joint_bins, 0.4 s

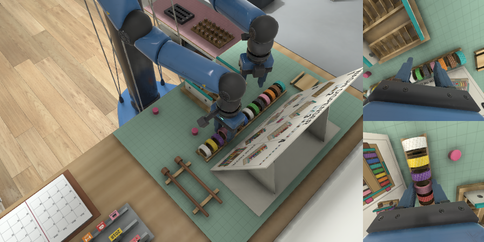R joints -12 25 62 0 -88 -78, 573 -112 46, 0 0 -100, -100 0 0, 42. L joints -18 17 83 0 -100 -19, 519 72 92, 0 0 -100, 60 80 0, 54. Torso joints 769. Base. Camera 856 -507 832, -44 34 -83, 67 74 -5

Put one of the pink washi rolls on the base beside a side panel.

124 120 178 128 86 131 103 130 146 101 129 138 70 146 128 128 128 128
